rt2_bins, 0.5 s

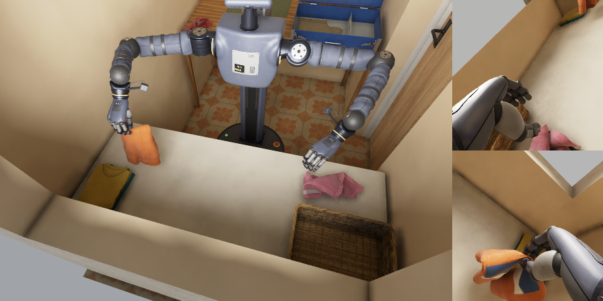R 561 -385 280, -2 0 -100, 100 1 -2, 0, tips 15 46 121, 21 60 126, 4 59 126, -12 53 122, -28 54 110. L 480 358 182, 20 -17 -97, -73 63 -26, 46, tips 15 -16 124, 21 -77 125, 4 -77 125, -13 -78 122, -28 -80 110. Base. Camera 1107 228 1110, -53 -20 -82, -27 96 -6

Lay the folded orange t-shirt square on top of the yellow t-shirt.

0 128 75 125 128 129 128 255 128 128 128 128 128 128 128 128 128 128 128 128 128 128 128 128 128 128 128 128 128 132 128 128 128 128 128 128 128 128 128 128 128 128 128 128 128 128 128 128
